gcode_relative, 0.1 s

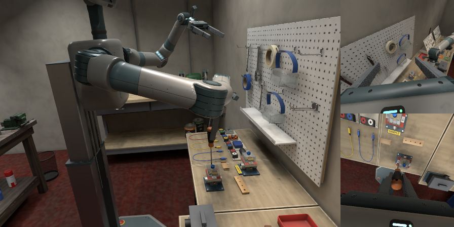R 522 -67 246, -19 0 -98, 8 -100 -2, 32. L 624 314 693, 63 -63 -46, -71 -71 0, 128. Base. Camera 364 -1041 700, -3 95 -32, 100 0 -9

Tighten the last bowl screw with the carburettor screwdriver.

T1 G91 G1 X0.0 Y0.0 Z-3.1 A-0.4 B-0.3 C0.0 S23.3
